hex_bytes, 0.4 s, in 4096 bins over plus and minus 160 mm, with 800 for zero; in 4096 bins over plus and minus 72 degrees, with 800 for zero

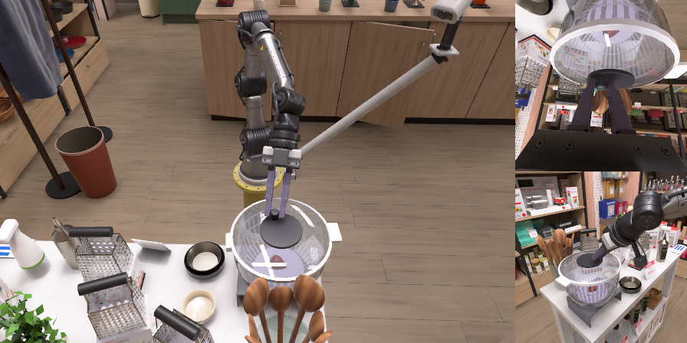R 36 586 507, -13 71 -70, 98 -1 -19, 20. Camera 828, 0 68 74, 100 0 0

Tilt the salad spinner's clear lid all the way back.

7BC84279590682B9A4FFF
